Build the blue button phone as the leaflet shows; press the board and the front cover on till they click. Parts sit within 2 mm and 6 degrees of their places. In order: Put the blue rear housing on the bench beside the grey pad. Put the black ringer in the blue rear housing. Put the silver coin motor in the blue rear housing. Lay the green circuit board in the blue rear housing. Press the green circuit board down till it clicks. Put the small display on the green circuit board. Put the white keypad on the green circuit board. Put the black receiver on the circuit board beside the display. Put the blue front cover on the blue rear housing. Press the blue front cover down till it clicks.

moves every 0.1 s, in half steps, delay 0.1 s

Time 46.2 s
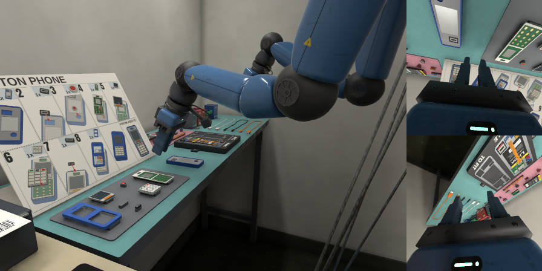C515 R540535497470591529411484457058e609514429 L466559424460590515465500406021e540510353

L443504395500490500500
L452508410498492502500
L461512429498494502500
L477516453
L488516476
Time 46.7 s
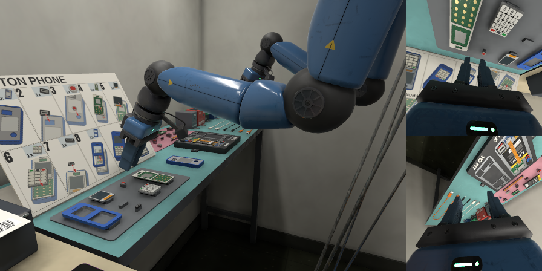C515 R540535497470591529411484457058e609514429 L452560398459590512472500404021e541512343

L495508491
hold
hold
hold
L500500500
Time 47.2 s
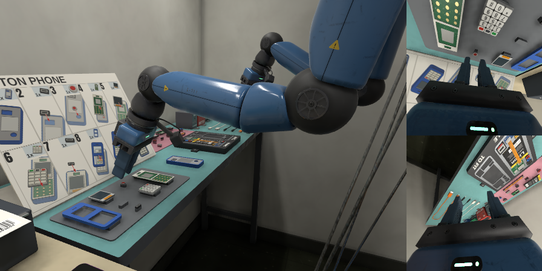C515 R540535497470591529411484457058e609514429 L451563394459590512473500404021e541512343

hold
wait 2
L494506501
L488514502
L490518502
L496518501
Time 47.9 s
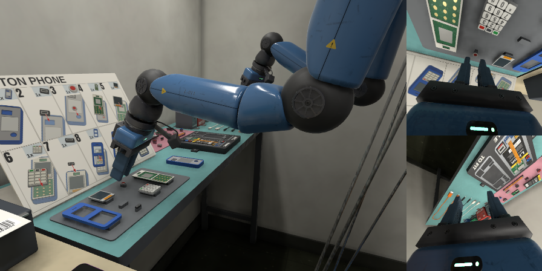C515 R540535497470591529411484457058e609514429 L449565395459590512473500404021e540512343

L500514500
L500508500
L502504500
hold
hold
hold
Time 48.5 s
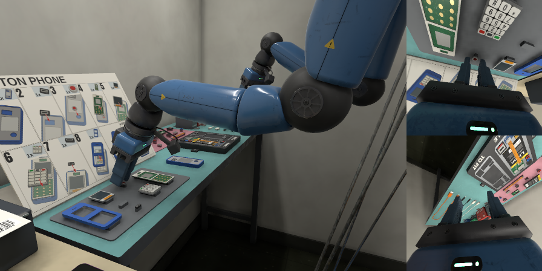C515 R540535497470591529411484457058e609514429 L449568395459590512473500404021e540512343

L500500500500498500488
hold
L500498500500500500500
hold
L500500500
hold
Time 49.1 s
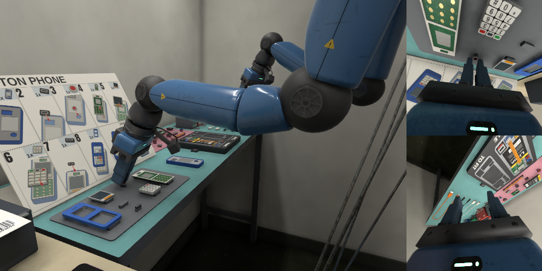C515 R540535497470591529411484457058e609514429 L449568395459590511473500404011e539512343

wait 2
L502484502
L509468509
L535462533500504500500
L563466557500510500500
L582476570500514500500
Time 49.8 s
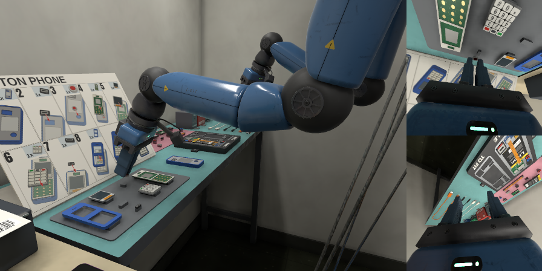C515 R539535497470591529411485457058e609514429 L454561400459590512471500404011e542512344

L587486578500516500500
L589494581500518500500
L587500580500520500500
L585504578500518498500
L583506576502516498500
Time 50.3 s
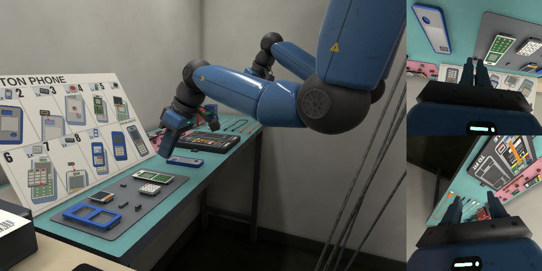C515 R540535497470591529411484457058e609514429 L478559421461590518456499410011e548513346

L571508564502512500500
L556510550500508500500
L537512533
L519512517502504500500
L507508507
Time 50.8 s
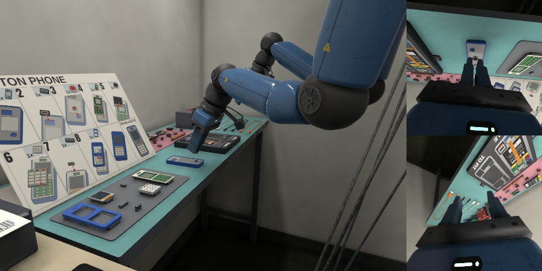C515 R540535497470591529411484457058e609514429 L493561435462590521449499414011e549512349

L502502502500500498500
hold
L500500500500500500500
hold
hold
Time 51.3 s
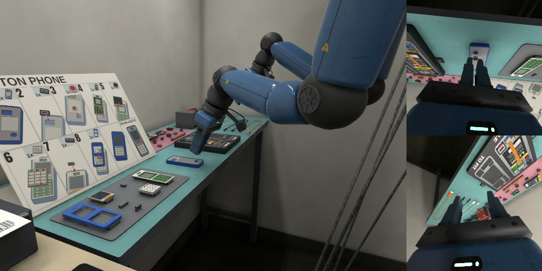C515 R540535497470591529411484457058e609514429 L494562435463590522449500414011e549512350

hold
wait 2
L494506503
L489516506
L491520505
R500500500 L496520503
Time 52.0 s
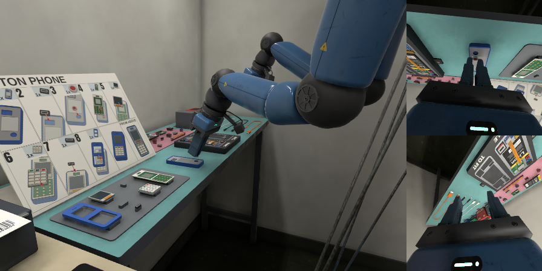C515 R540535497470591529411484457058e609514429 L492565436463590522449500414011e548512351

L500516500
L500510498
hold
L500500500
hold
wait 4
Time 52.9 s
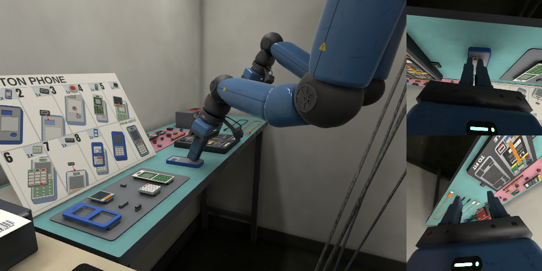C515 R540535497470591529411484457058e609514429 L492568436463590522449500414011e548512351

L500500500500500500506
hold
hold
hold
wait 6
L500484498
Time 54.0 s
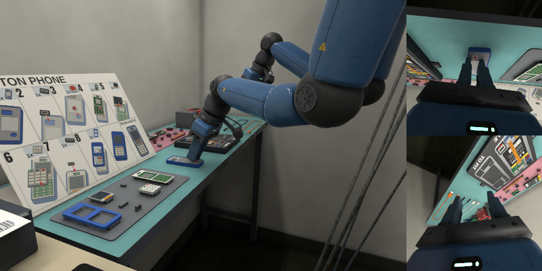C515 R540535497470591529411484457058e609514429 L492568436463590522449500414017e548512351

L495470493500498500510
L477462471
L457462446500496500522
L442474426500492500500
L435488417500490500533
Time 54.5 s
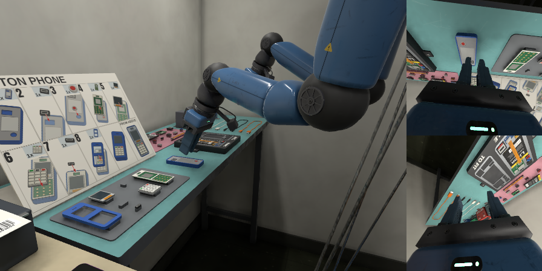C515 R540535497470591529411484457058e609514429 L485559428462590521451500413023e548512348

L435498417500490500500
L437502423500490500500
L448510435500492500500
L460512452
L477514469498498502500
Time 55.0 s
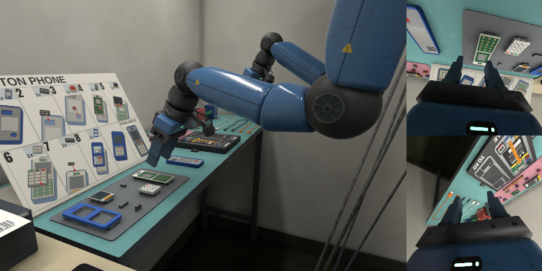C515 R540535497470591529411484457058e609514429 L469560408462590519458501409050e548513341

L489514483498498502500
L497510494
hold
hold
hold
hold
